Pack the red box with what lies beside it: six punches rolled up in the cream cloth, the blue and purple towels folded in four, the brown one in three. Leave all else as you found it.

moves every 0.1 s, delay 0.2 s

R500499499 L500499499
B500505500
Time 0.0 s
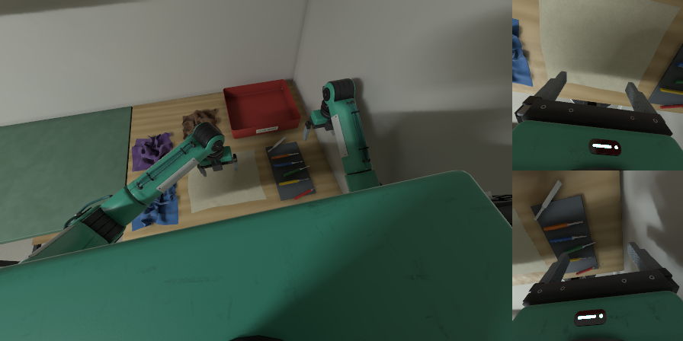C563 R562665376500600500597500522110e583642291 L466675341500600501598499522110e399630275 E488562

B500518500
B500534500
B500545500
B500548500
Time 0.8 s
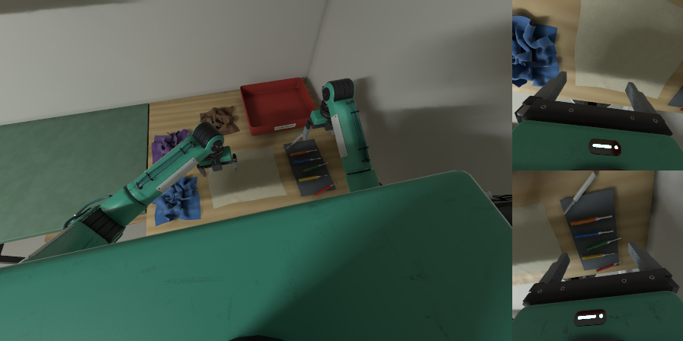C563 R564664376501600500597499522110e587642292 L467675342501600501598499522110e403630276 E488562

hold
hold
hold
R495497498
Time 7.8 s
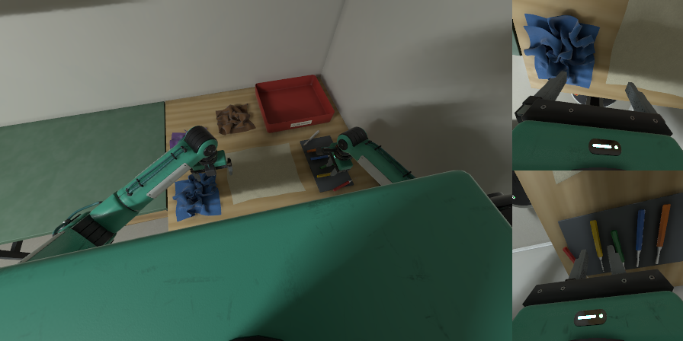C563 R580694352500600500480500598036e623628271 L461673335500600500598500522110e394631272 E488562

R506499500 L506499501 B500507500
R505499500 L505499500 B500505500
hold
hold
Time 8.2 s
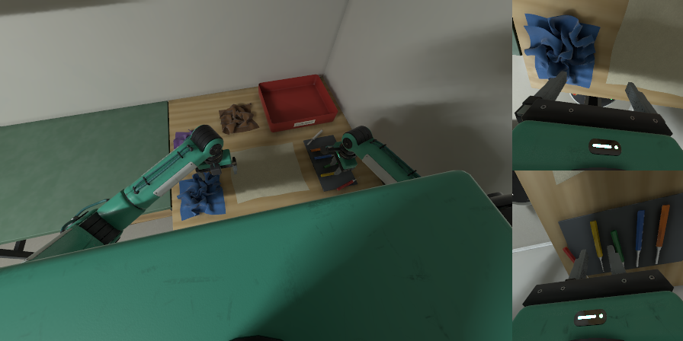C563 R585694353500600500480500598036e625626271 L466673336500600500598500522110e398631274 E488562

hold
R500504499
R499509499
R499513498
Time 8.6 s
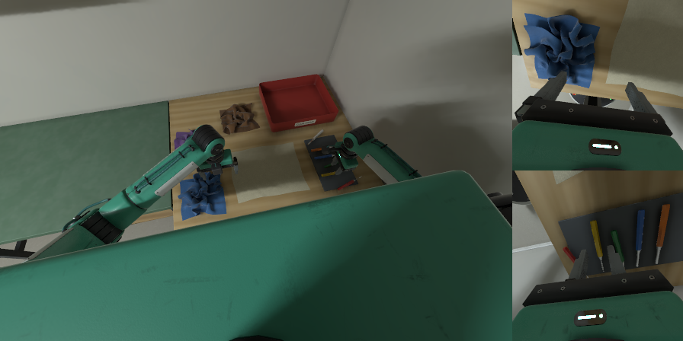C563 R585694353500600500480500598036e625626271 L466673336500600500598500522110e398631274 E488562

R499515498
R500515498
R500512499
R500506499501499500500
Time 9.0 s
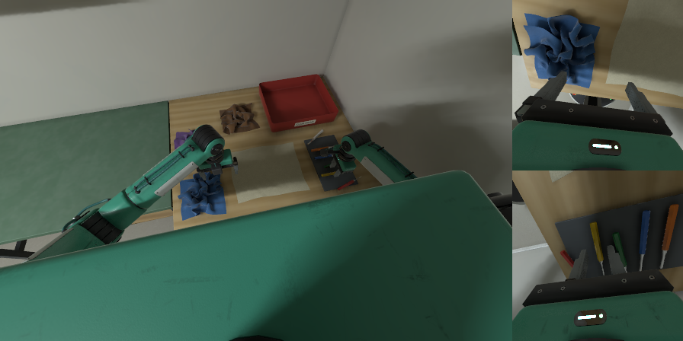C563 R585700353500600500479500598036e624628271 L466673336500600500598500522110e398631274 E488562

hold
hold
hold
hold
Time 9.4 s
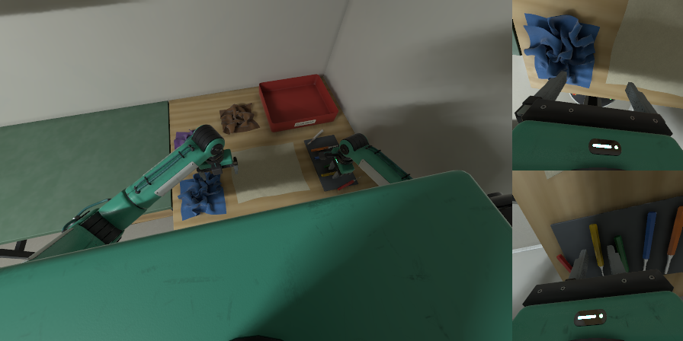C563 R585703353500600500479500598036e623628270 L466673336500600500598500522110e398631274 E488562

R499500499
R499502499
R499502499
R499502499
R499502499
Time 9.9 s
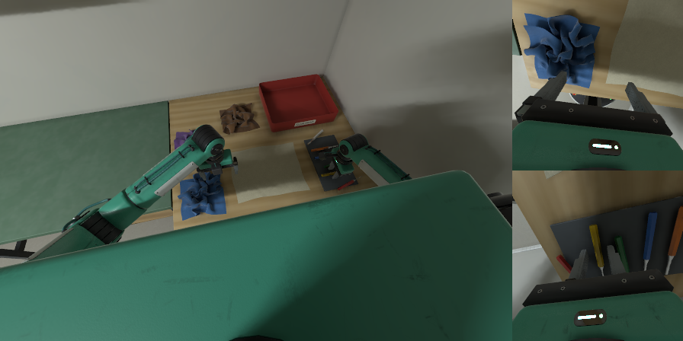C563 R585704353500600500479500598036e623629270 L466673336500600500598500522110e398631274 E488562

R499502499
R499501499
R499501499
R499502499
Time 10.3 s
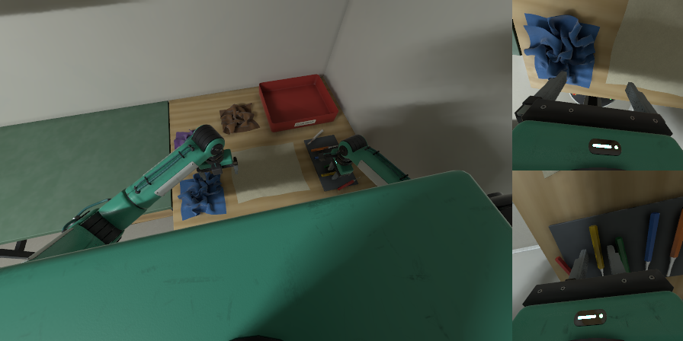C563 R585705353500600500479500598036e622629270 L466673336500600500598500522110e398631274 E488562

R499502499
R500502499
hold
R499499499
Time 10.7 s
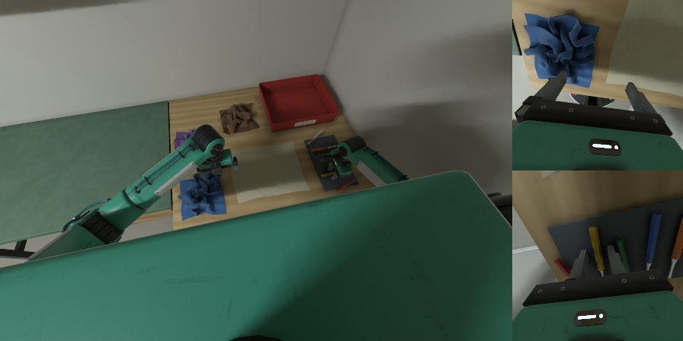C563 R585707353500600500479500598036e622629270 L466673336500600500598500522110e398631274 E488562

hold
hold
R500499499
hold
hold
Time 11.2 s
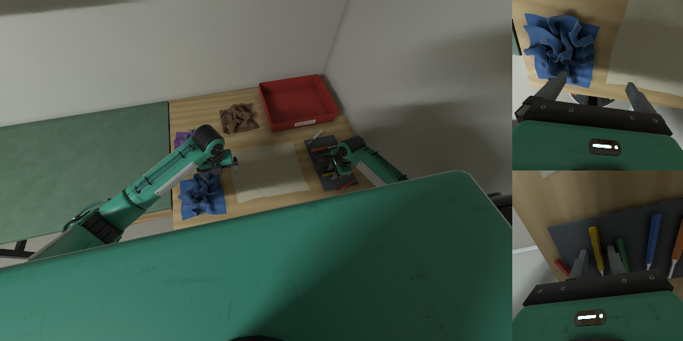C563 R585707353500600500479500598036e622629271 L466673337500600500598500522110e398631274 E488562

R500498499
R500498499500500500495
hold
R499498499500500500495
hold
R499499499500500500495
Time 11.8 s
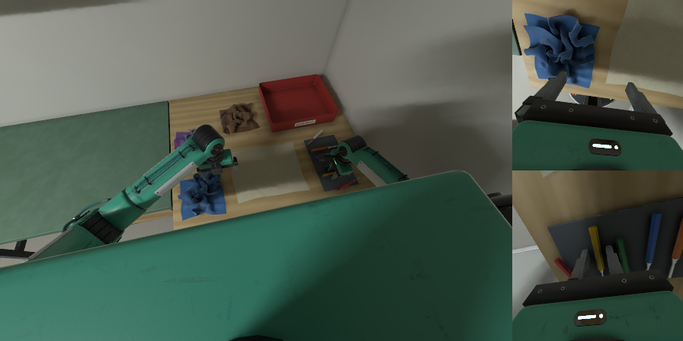C563 R585706353500600500479500598025e622629270 L466673336500600500598500522110e398631274 E488562

hold
R499499499500500500495
hold
R500499499500500500495
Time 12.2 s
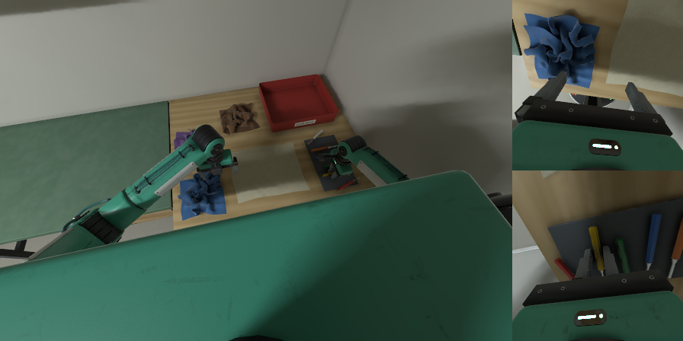C563 R585706353500600500479500598015e622629271 L466673336500600500598500522110e398631274 E488562

hold
R500499499500500499496
hold
R499499499
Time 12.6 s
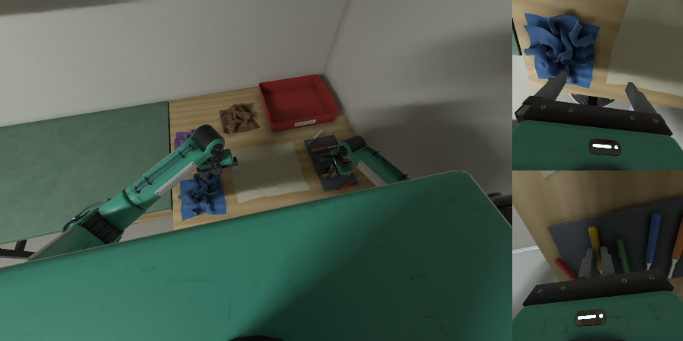C563 R585706353500600500479500598013e622629271 L466673336500600500598500522110e398631274 E488562

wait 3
R499495499
R498491499
R498487500
R496485500500501500500
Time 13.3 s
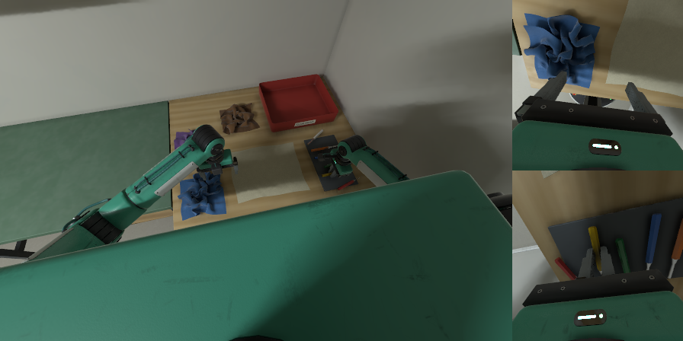C563 R585706353500600500479501598012e622629271 L466673336500600500598500522110e398631274 E488562

R494484500500505500500
R491485501500508500500
R488485501500511500500
R486486502500514500500
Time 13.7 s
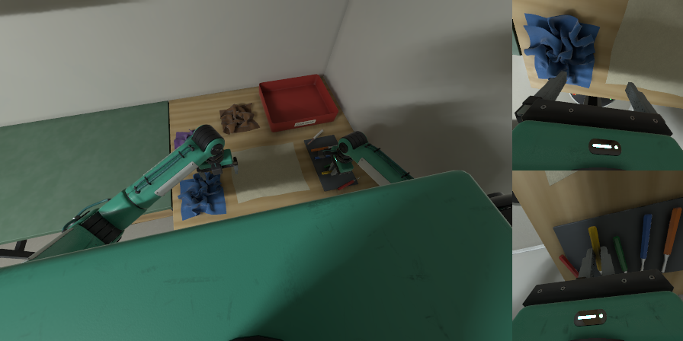C563 R583700353500600500482500598012e623628271 L466673336500600500598500522110e398631274 E488562

R484487503500515500500
R482488503500516500500
R479489503500517500500
R478490504500517500500
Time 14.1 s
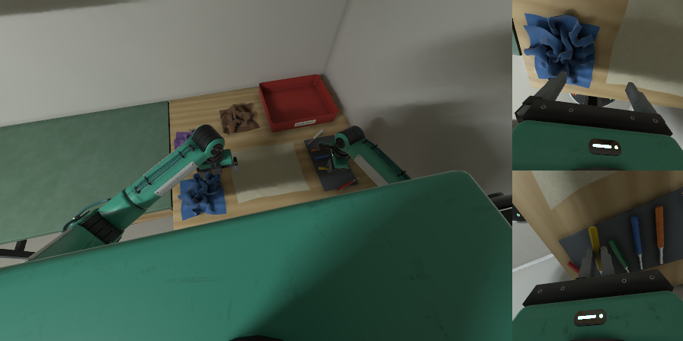C563 R578695355500600499501501600012e619631272 L466673336500600500598500522110e398631274 E488562

R477492504500517500500
R476494504500518500500e473515505
R476495504500519500500
R475496504500519499500
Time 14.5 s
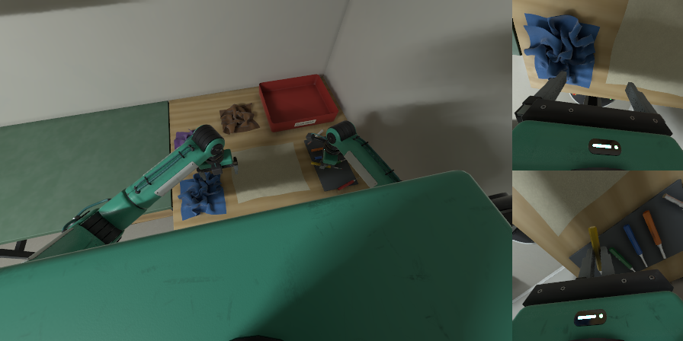C563 R570692356500600499523501597012e611636274 L466673336500600500598500522110e398631274 E488562

R475497505501519499500
R474499505501519500500
R475500504500519500500
R475501504500518500500
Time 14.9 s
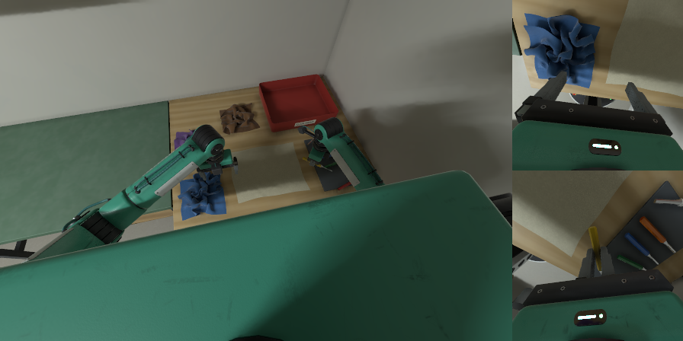C563 R560690359500600499549500587012e600642276 L466673336500600500598500522110e398631274 E488562

R475502504500518500500
R476503504500518500500
R477504504501518500500
R478506504501517500500
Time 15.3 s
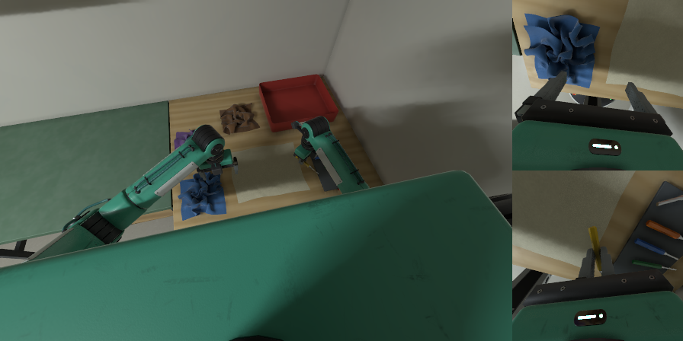C563 R548691361500600499573500568012e588646278 L466673336500600500598500522110e398631274 E488562

R479508503500517500500
R481508504500516500500
R483509503500515500500
R485510502500515500500
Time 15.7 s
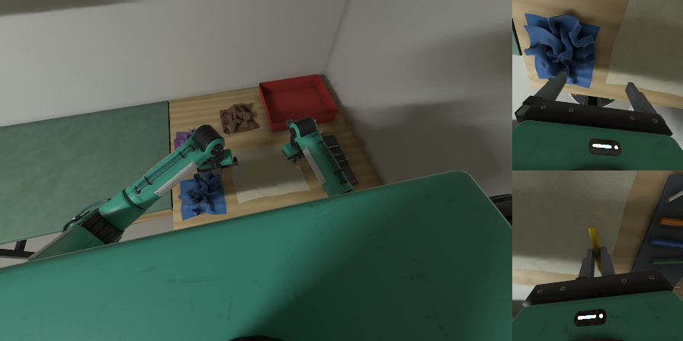C563 R539694363500600499588500547012e577648279 L466673336500600500598500522110e398631274 E488562

R487511501500513500500
R490512501501510500500
R492512501
R495511500500502500500
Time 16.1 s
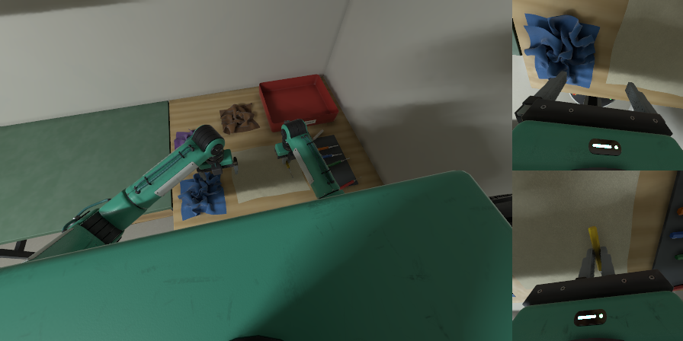C563 R532699364500600499596500527012e568649279 L466673336500600500598500522110e398631274 E488562

R497510500
R498509500
hold
R500500499
